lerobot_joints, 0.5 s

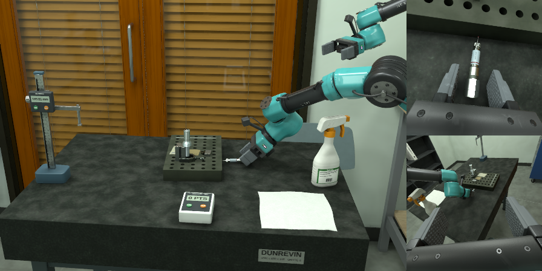R joints 19 5 108 78 48 64, 549 -334 1194, 76 62 -20, 63 -78 -2, 94. L joints -16 63 65 107 -32 72, 829 -6 886, 70 8 -71, 12 -99 0, 47. Camera 671 1413 1538, 20 -91 -38, -98 -21 0
{"right_j1.pos": 19.1, "right_j2.pos": 5.2, "right_j3.pos": 107.6, "right_j4.pos": 77.9, "right_j5.pos": 48.3, "right_j6.pos": 63.9, "right_grip.pos": 100, "left_j1.pos": -16.3, "left_j2.pos": 62.8, "left_j3.pos": 64.7, "left_j4.pos": 107.3, "left_j5.pos": -32.0, "left_j6.pos": 72.5, "left_grip.pos": 50}

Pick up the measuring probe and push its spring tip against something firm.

{"right_j1.pos": 19.1, "right_j2.pos": 5.2, "right_j3.pos": 107.6, "right_j4.pos": 77.9, "right_j5.pos": 48.3, "right_j6.pos": 63.9, "right_grip.pos": 100, "left_j1.pos": -16.3, "left_j2.pos": 62.8, "left_j3.pos": 64.7, "left_j4.pos": 107.3, "left_j5.pos": -32.0, "left_j6.pos": 72.5, "left_grip.pos": 0}
